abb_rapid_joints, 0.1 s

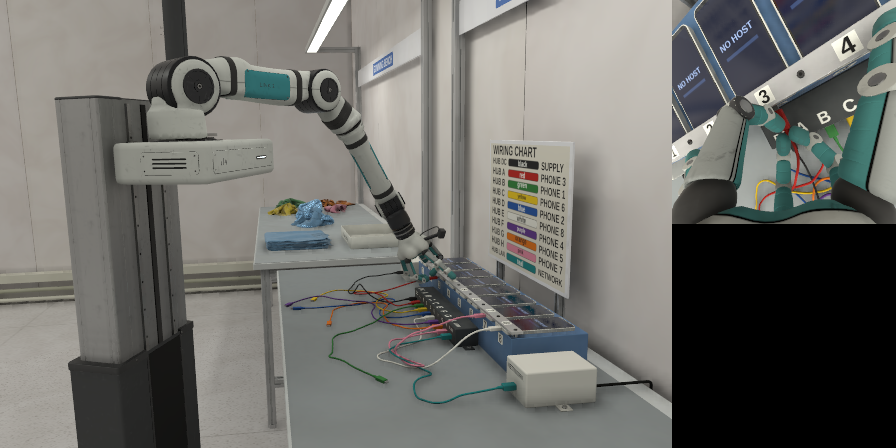R joints -59 83 61 -52 19 -100, 487 587 937, 42 19 -88, -79 -40 -47, 10, tips 0 -12 132, 112 -36 129, 8 11 133, -9 11 133, -113 -37 129. Torso joints 994. Base. Camera 677 -1050 1366, -27 95 -16, 96 27 -3
MoveAbsJ [-59.1,82.9,61.3,-52.3,19.4,-99.9], vmax, fine, tool0;
g_MoveTo 10.3;
Set_thumb [0.0,-12.0,132.5];
Set_index [112.5,-36.4,129.1];
Set_middle [8.2,11.1,133.4];
Set_ring [-8.6,10.6,133.2];
Set_little [-112.7,-36.6,128.9];
Set_torso [994.5];
Set_base [0.0,0.0,0.0];

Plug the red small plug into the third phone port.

MoveAbsJ [-59.1,83.0,60.8,-51.8,19.6,-100.6], vmax, fine, tool0;
g_MoveTo 0.0;
Set_thumb [0.0,-12.6,132.9];
Set_index [112.4,-36.4,129.0];
Set_middle [0.1,5.5,126.6];
Set_ring [-0.2,7.9,128.0];
Set_little [-112.7,-36.5,129.1];
Set_base [0.0,0.2,0.0];
